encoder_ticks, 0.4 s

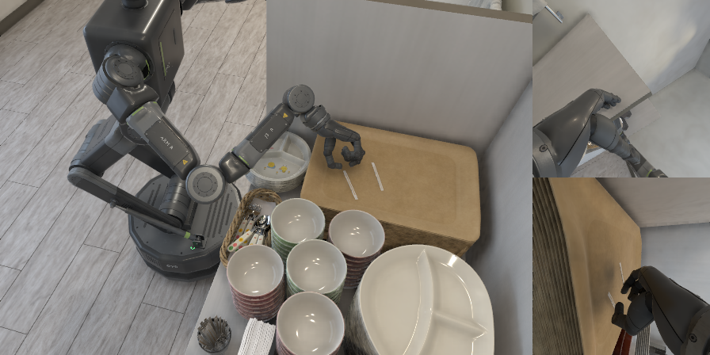R joints 58 32 -43 99 10 -90 -1, 611 -272 182, 24 -65 -72, 94 34 1, 8, tips 18 31 107, 18 64 108, 6 44 74, -10 41 66, -22 39 60. L joints 53 56 -29 131 114 -30 69, 345 54 442, -38 -92 7, -93 37 -4, 96, tips 15 12 123, 21 -106 124, 4 -106 125, -13 -107 122, -28 -104 102. Torso joints 256. Camera 492 -954 983, -8 61 -78, 99 13 0
2705,2406,1556,3175,2162,1021,2042,8,18,31,107,18,64,108,6,44,74,-10,41,66,-22,39,60,2648,2690,1715,3542,3342,1705,2838,96,15,12,123,21,-106,124,4,-106,125,-13,-107,122,-28,-104,102,256

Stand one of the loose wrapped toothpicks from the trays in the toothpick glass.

2683,2406,1550,3168,2146,1044,2054,9,18,30,107,18,64,108,6,44,74,-10,41,66,-21,39,60,2648,2690,1715,3542,3342,1705,2838,96,15,12,123,21,-106,124,4,-106,125,-13,-107,122,-28,-104,102,256
